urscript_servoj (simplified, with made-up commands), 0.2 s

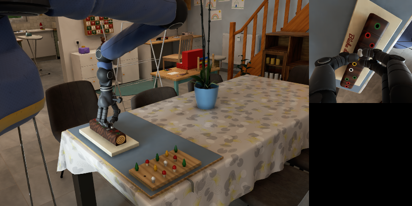R joints 83 21 -113 96 -65 -10 -6, 703 -30 107, 0 0 -100, -99 16 0, 3, tips 0 -16 159, 15 13 161, -15 8 159. Torso joints 894. Camera -398 -737 670, 87 36 -34, 37 -93 -4
servoj([1.4418, 0.3628, -1.9707, 1.6762, -1.1401, -0.1744, -0.1089])
rq_move(249)
set_thumb([0.000, -0.016, 0.159])
set_index([0.015, 0.013, 0.161])
set_middle([-0.015, 0.008, 0.159])
set_torso([0.894])

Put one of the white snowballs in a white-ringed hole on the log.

servoj([1.4368, 0.3620, -1.9723, 1.6713, -1.1356, -0.1787, -0.1130])
rq_move(255)
set_thumb([0.000, -0.013, 0.157])
set_index([0.015, 0.008, 0.159])
